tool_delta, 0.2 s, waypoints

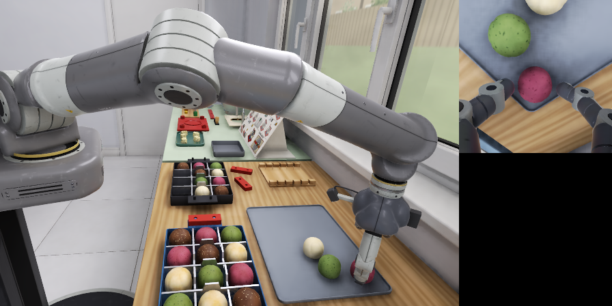R 314 418 455, 1 100 0, 55 0 83, 54, tips 0 -39 176, 30 123 159, 0 38 178, -30 124 157. Base. Camera 462, 2 37 93, 100 -5 0

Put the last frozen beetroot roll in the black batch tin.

R499500500500500500495t500504500i500502498m500496500r500500500 B500500500
